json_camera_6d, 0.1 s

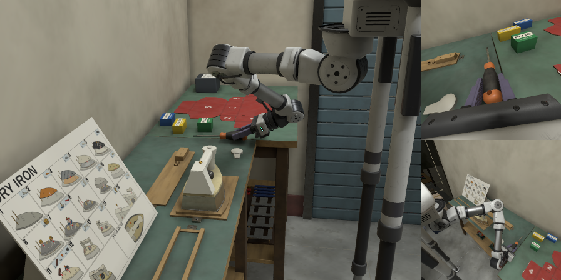R 95 -20 1645, -88 36 32, 18 -36 91, 33. Base. Camera 1399, -3 -93 -36
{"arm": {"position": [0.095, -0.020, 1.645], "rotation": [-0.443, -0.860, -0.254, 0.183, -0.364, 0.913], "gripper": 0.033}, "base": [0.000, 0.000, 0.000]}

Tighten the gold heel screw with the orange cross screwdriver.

{"arm": {"position": [0.095, -0.021, 1.644], "rotation": [-0.443, -0.860, -0.254, 0.183, -0.364, 0.913], "gripper": 0.022}, "base": [0.000, 0.000, 0.000]}
